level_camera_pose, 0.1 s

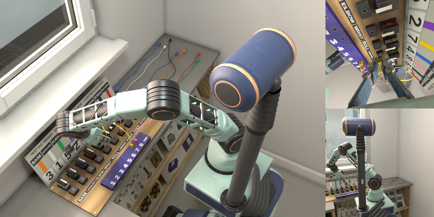R -227 1086 821, 25 86 45, -87 0 50, 11. Base. Camera 1187, 0 74 67, 100 0 0
R443772455525586545413500550011 B500500500

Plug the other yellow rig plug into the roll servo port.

R442777454525586545413499550000
